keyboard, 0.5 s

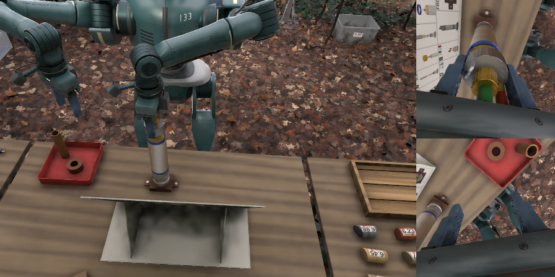R -372 589 664, 1 100 0, -78 1 62, 67. L -126 600 606, 0 100 1, 10 -1 99, 53. Base. Camera 1633, 3 73 69, 100 -4 0

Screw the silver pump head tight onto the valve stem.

L> d1 f9 s1 x9
